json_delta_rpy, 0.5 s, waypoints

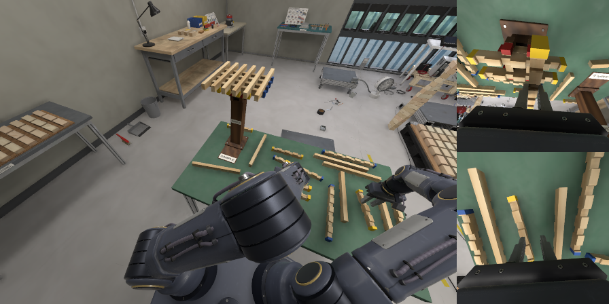R 454 -571 80, 0 1 -100, 17 99 1, 30. L 452 -163 173, 52 -10 -85, 21 98 1, 17. Base. Camera 48 11 772, 64 13 -76, 20 -98 0

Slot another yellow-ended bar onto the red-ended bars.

{"right": {"position": {"x": -1.3, "y": -27.6, "z": -32.0}, "rotation": {"roll": -0.6, "pitch": 0.0, "yaw": 8.4}}, "left": {"position": {"x": -5.3, "y": -10.4, "z": -15.9}, "rotation": {"roll": 0.0, "pitch": 0.0, "yaw": -0.5}, "grip": 0.00}}
